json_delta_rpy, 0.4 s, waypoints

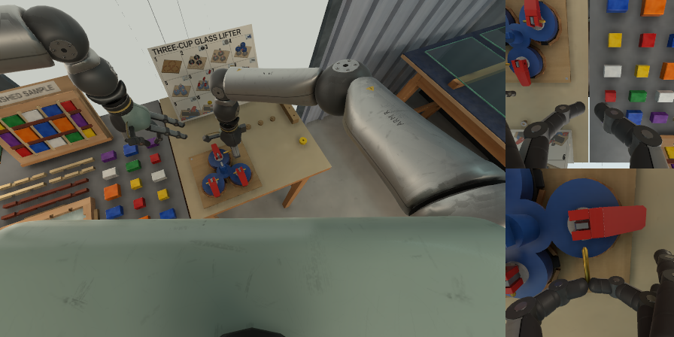R 511 76 57, -1 1 -100, 93 37 0, 0, tips 0 -11 129, 23 82 144, 0 6 130, -23 84 143. L 446 312 222, 0 0 -100, -30 95 0, 10, tips 0 15 145, 23 -102 129, 0 -13 146, -23 -102 129. Base. Camera 117 2 720, 42 -1 -91, -1 -100 0

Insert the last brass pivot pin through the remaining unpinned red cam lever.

{"right": {"position": {"x": -2.3, "y": 9.1, "z": -2.9}, "rotation": {"roll": 0.9, "pitch": 0.5, "yaw": 0.5}, "thumb": {"thumb_x": 0.0, "thumb_y": 3.8, "thumb_z": -2.1}, "index": {"index_x": 0.0, "index_y": -0.4, "index_z": 0.2}, "middle": {"middle_x": 0.0, "middle_y": -5.1, "middle_z": -3.2}, "ring": {"ring_x": 0.0, "ring_y": 5.0, "ring_z": -3.4}}, "left": {"position": {"x": -0.1, "y": 0.1, "z": 0.0}, "thumb": {"thumb_x": 0.0, "thumb_y": 0.2, "thumb_z": -0.8}, "index": {"index_x": 0.0, "index_y": -0.6, "index_z": 0.2}, "middle": {"middle_x": 0.0, "middle_y": -0.1, "middle_z": 0.0}, "ring": {"ring_x": 0.0, "ring_y": -0.2, "ring_z": -0.2}}}
